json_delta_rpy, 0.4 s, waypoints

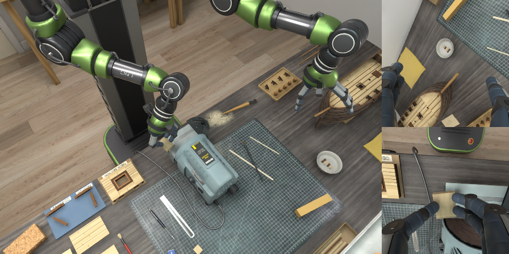R 399 -74 118, 1 1 -100, -17 99 1, 19, tips 0 -18 143, 12 18 145, -12 18 146. L 658 354 253, 45 12 -88, -75 -49 -45, 126, tips 0 75 145, 12 -74 147, -12 -74 147. Base. Camera 809 -265 934, -42 31 -85, 59 81 0

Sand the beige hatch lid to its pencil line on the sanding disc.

{"right": {"position": {"x": 11.8, "y": 97.9, "z": -11.7}, "rotation": {"roll": 0.7, "pitch": 0.6, "yaw": -9.0}, "grip": 0.03, "thumb": {"thumb_x": 0.0, "thumb_y": 21.6, "thumb_z": -9.7}, "index": {"index_x": 0.0, "index_y": -18.3, "index_z": -7.5}, "middle": {"middle_x": 0.0, "middle_y": -18.6, "middle_z": -7.6}}, "left": {"position": {"x": 0.0, "y": 0.6, "z": -0.3}}, "base": {"forward": -0.1, "left": 0.1, "turn_left": 0.0}}
